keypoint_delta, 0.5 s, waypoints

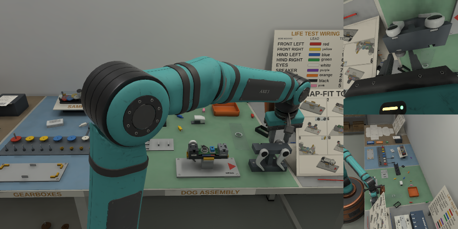R 383 515 749, 11 97 21, -99 12 -1, 41. Camera 616, 0 48 87, 100 0 0

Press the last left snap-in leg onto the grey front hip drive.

R500501500483502499517498500
